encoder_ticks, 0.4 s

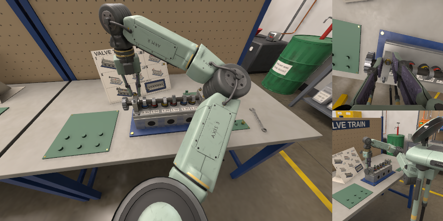R joints 44 111 -65 99 -64 110 53, 660 80 175, 0 0 -100, 20 -98 0, 21. Torso joints 587. Base. Head -7 45. Camera 237 -10 459, 70 -9 -70, -12 -99 0
2548,3306,1309,3176,1319,3296,2647,21,587,0,0,2048,1969,2557

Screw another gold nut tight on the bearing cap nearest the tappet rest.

2546,3304,1311,3180,1317,3297,2020,21,587,0,0,2048,1969,2557
